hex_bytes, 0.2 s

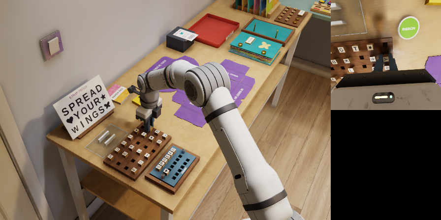R -44 953 931, -1 100 0, 54 1 84, 15. Base. Camera 993, 1 68 73, 100 -2 0

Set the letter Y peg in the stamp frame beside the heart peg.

7BB7CB6D48017FF8ABFFF800800800
